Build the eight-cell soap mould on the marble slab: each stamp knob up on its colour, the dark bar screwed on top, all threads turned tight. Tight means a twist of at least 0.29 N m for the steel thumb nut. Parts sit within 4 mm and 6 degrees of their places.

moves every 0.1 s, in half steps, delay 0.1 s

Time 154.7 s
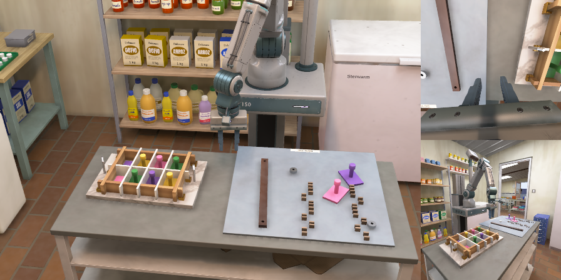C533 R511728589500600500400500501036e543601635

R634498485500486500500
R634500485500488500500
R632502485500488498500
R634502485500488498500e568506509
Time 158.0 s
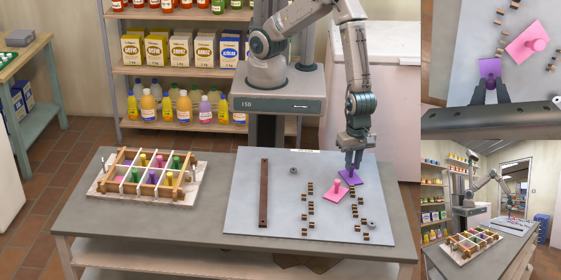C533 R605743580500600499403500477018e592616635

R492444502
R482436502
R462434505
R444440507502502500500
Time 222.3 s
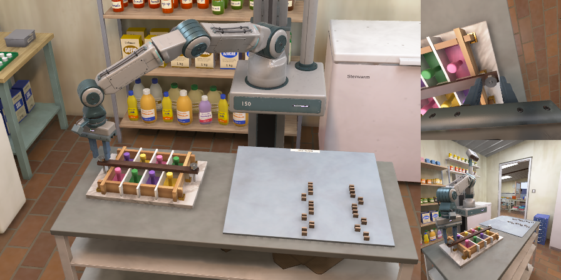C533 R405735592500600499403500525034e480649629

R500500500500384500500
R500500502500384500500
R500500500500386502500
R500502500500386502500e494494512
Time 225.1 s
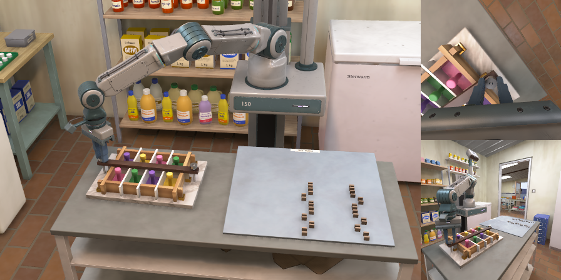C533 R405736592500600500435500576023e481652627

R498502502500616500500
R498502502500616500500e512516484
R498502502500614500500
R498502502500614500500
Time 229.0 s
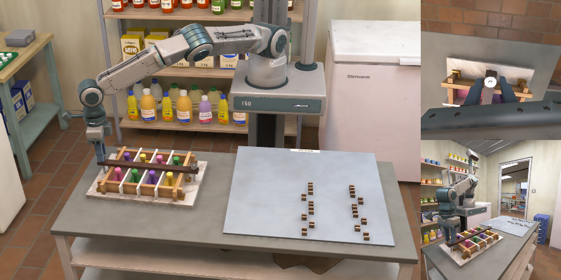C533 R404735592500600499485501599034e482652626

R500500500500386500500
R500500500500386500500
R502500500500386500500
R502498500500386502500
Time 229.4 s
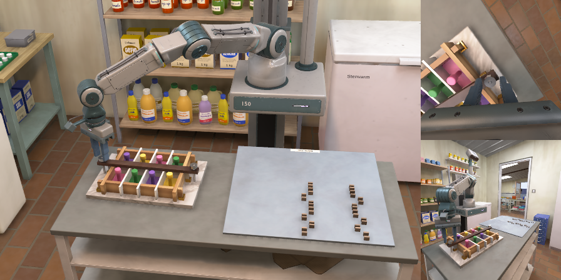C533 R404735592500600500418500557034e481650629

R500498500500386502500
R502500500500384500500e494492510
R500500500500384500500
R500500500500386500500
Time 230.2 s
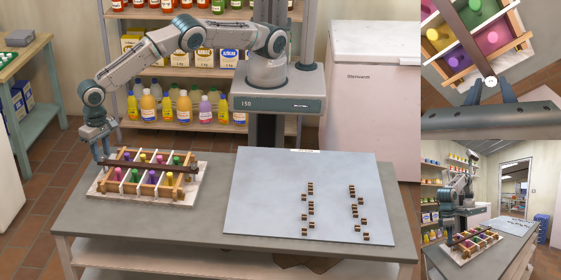C533 R405735592499600499449499414034e477647635

R500506500500408500500
R500504500500434500466e496502504
R500504500500466500500
hold
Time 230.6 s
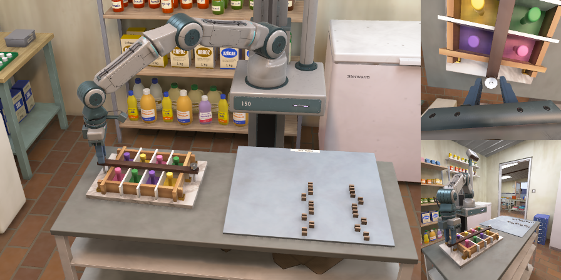C533 R405736593499600499512500401028e475647637

hold
R500502502500512500500
R500502502500536500500
R500502502500564500500
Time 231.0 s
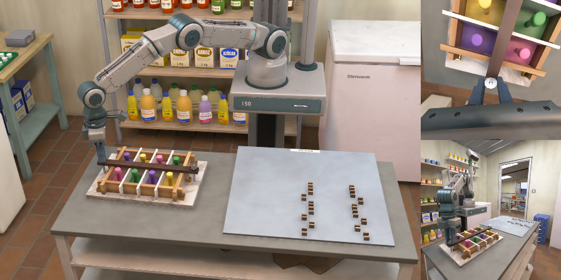C533 R405736592499600499514499401023e475647637

R502502500500592500500
R502502500500608500500
R502502500500614500500
R500502500500614500500
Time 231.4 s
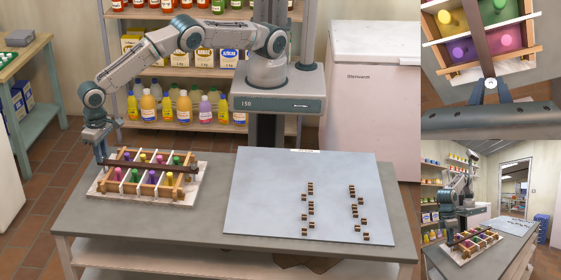C533 R405736592499600499457499410023e476647635

R500502500500616500500
R500502500500616500500
R500502500500616500500e514512478
R500502500500616500500
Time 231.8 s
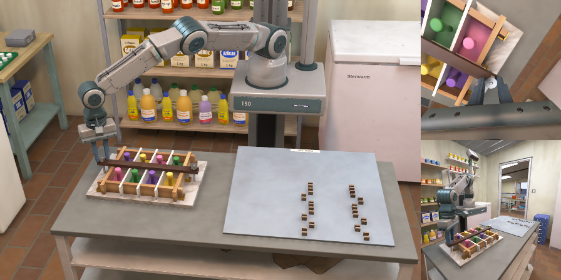C533 R405736592499600500405499470023e478649632

R500502500500616500500
R500502500500614500500
R498502500500614500500
R498502500500616500500
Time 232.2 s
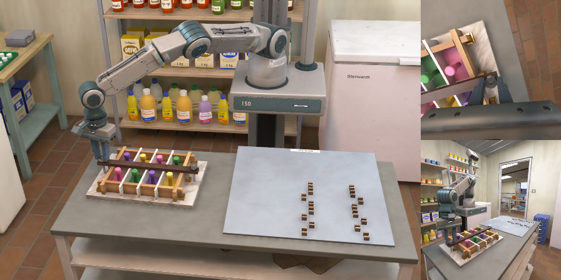C533 R405736592499600500413500549023e481651628

R498502500500616500500
R498502500500616500500
R498502500500616500500
R498502500500616500500e510516486
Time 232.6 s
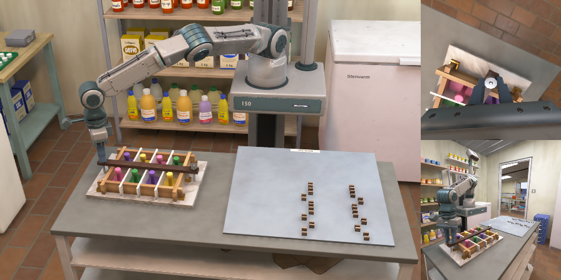C533 R405736592499600500476500597023e482653626

R498502502500614500500
R498502502500614500500
R498502502500616500500
R498502502500616500500
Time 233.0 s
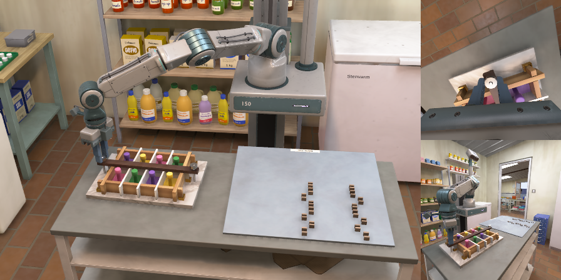C533 R405736592500600500554501584023e484655623

R498502502500616500500
R498502502500616500500e508514490
R498502504500616500500
R498502504500608500500
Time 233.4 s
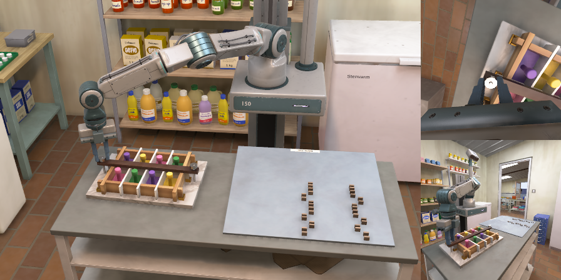C533 R405736592500600499598501517023e485657622

R498502504500592500500
R498502504500568500500
R498502504500536500500
hold
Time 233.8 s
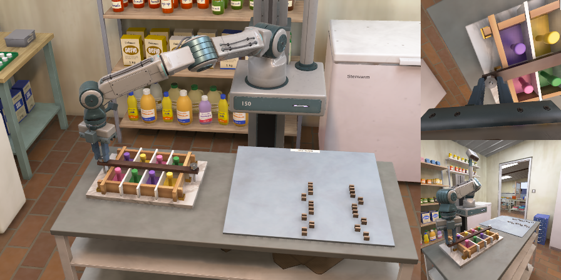C533 R405737592499600499589500454023e486659620

hold
R500500500
hold
hold
hold
R500500500
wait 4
R500500500500500500511
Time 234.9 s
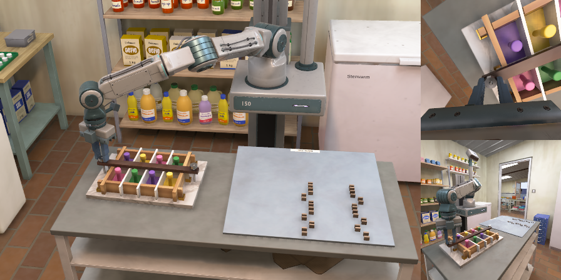C533 R405737592499600499586500450023e486659620

hold
hold
hold
R500496500500488500500
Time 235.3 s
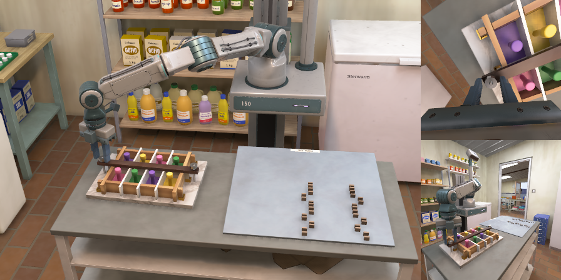C533 R405737592499600499586500450034e486659620

R500490502500462500500
R498488504500434500500
R500492502500408500500
R500498500500392500500
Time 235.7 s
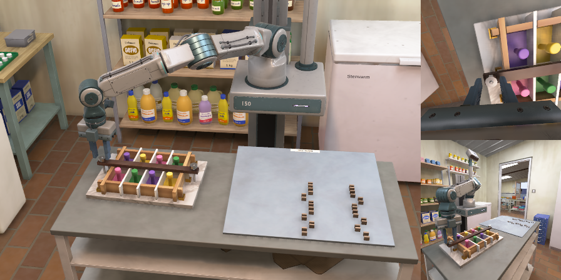C533 R405735593499600499598500481034e486657621

R500500500500386500500
R500500500500386500500e494492508
R500500498500386500500
R500500498500386500500
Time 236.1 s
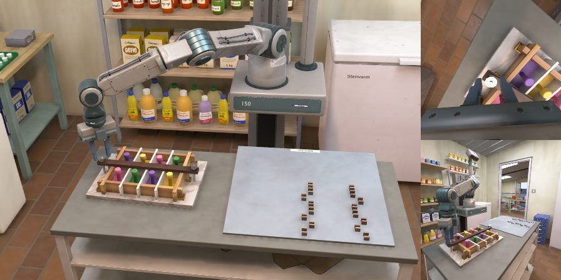C533 R405735592499600499582501558034e485655623

R498498502500386500500
R500500500500386500500
R502500500500386500500e498492506
R500500500500384500500
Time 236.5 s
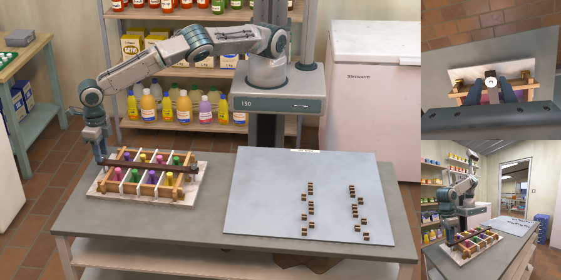C533 R405735592500600499514501599034e483652625

R500498500500384500500
R500498500500386500500
R502500500500386500500
R502502500500386500500
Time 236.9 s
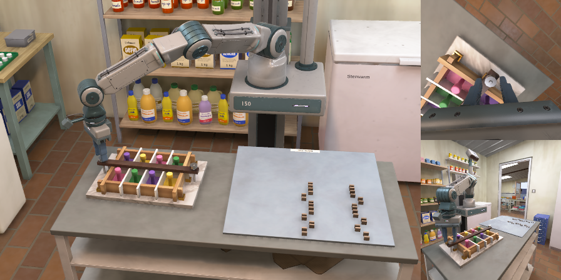C533 R405735592499600499437500578034e481651628

R500500500500386500500
R500498500500386500500
R500500500500386500500e494494510
R500500500500386500500
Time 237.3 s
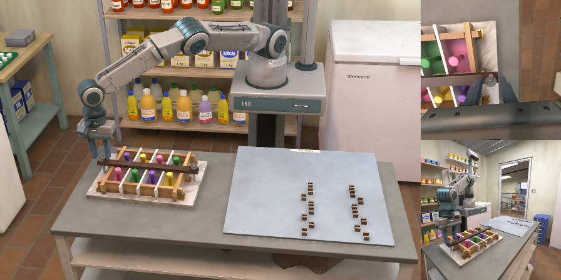C533 R405735592500600499400500507034e479649631

R502500500500384500500
R500500500500384500500
R500502500500386500500
R500504500500386500500
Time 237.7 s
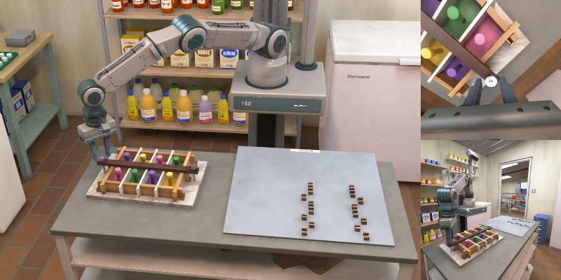C533 R405735592500600500427500432034e477647634

R500504502500386502500
R500504500498394500500
R500506500500412500500
R500506500500438500466
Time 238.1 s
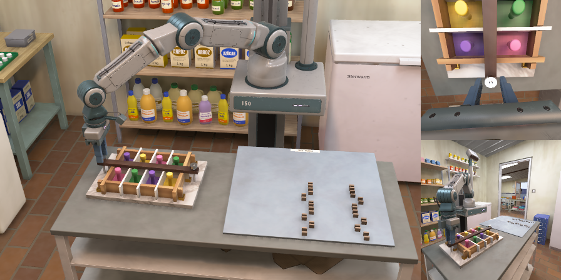C533 R405736592499600499496499400034e475646637

R500504500500468500500
R500500500
hold
R500500500500514500500e506502492
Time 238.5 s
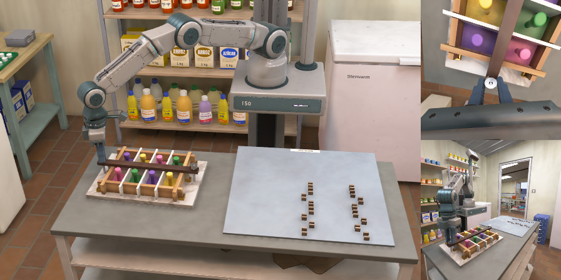C533 R405736592499600499517500401023e474647638

R500500500500538500500
R500500500500566500500
R500500500500592500500
R500500500500606500500
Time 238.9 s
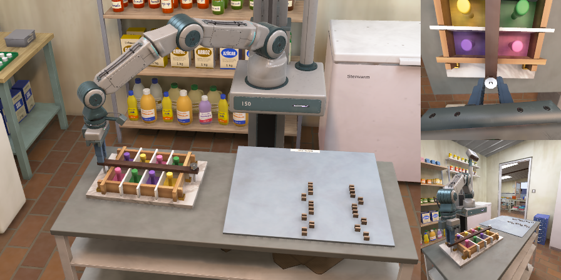C533 R405736592499600500484499401023e475647637

R500500500500612500500
R500500500500612500500
R500500500500612500500
R500502500500614500500
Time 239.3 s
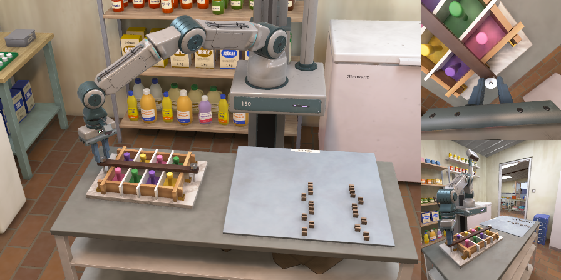C533 R405736592499600500418499443023e477648634

R500502500500614500500e514510480
R500502500500600500500
R500500500500482500500
hold
